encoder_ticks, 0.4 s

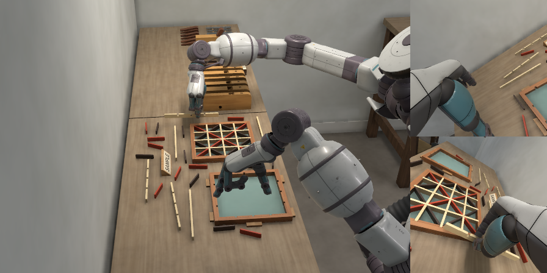R joints 120 58 -77 74 120 -75 -59, 827 -375 64, 1 8 -100, 29 95 7, 0, tips 22 47 153, 24 70 155, 9 55 84. L joints 110 59 -43 110 67 -97 39, 743 338 233, 0 0 -100, -100 0 0, 83, tips 22 14 152, 22 -126 154, 9 -55 93. Torso joints 301. Base. Camera 898 1373 1109, -5 -83 -55, -100 7 -2
3409,2703,1167,2895,3417,1196,1375,0,22,47,153,24,70,155,9,55,84,3301,2718,1557,3295,2810,942,2489,83,22,14,152,22,-126,154,9,-55,93,301,0,0,2048

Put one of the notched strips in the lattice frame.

3442,2725,1127,3092,3282,1364,1713,0,22,51,152,25,67,154,9,55,83,3298,2719,1556,3296,2809,945,2489,84,22,14,152,22,-130,153,9,-55,93,304,0,0,2048
